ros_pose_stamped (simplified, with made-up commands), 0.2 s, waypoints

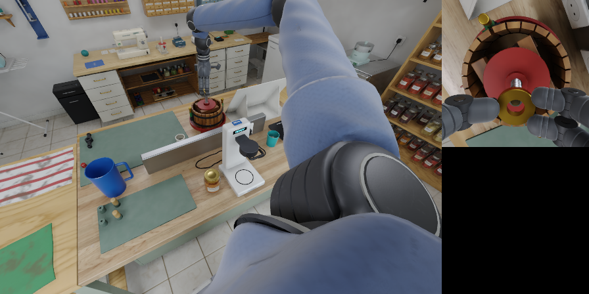R 834 -716 254, 1 -1 -100, -66 75 -1, 28, tips 0 -27 158, 15 24 159, -15 23 160. Base. Head -47 46. Camera 113 -70 807, 47 -50 -72, -73 -68 0
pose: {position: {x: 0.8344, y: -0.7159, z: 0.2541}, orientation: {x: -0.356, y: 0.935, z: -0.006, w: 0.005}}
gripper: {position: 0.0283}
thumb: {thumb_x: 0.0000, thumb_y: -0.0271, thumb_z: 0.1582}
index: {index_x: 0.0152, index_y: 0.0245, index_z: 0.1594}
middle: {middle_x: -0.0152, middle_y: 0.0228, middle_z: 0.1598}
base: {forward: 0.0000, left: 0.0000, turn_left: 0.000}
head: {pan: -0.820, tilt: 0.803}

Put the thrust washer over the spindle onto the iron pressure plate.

pose: {position: {x: 0.8343, y: -0.7158, z: 0.2457}, orientation: {x: -0.356, y: 0.935, z: -0.006, w: 0.005}}
gripper: {position: 0.0138}
thumb: {thumb_x: 0.0000, thumb_y: -0.0193, thumb_z: 0.1547}
index: {index_x: 0.0152, index_y: 0.0178, index_z: 0.1567}
middle: {middle_x: -0.0152, middle_y: 0.0160, middle_z: 0.1561}
head: {pan: -0.819, tilt: 0.803}
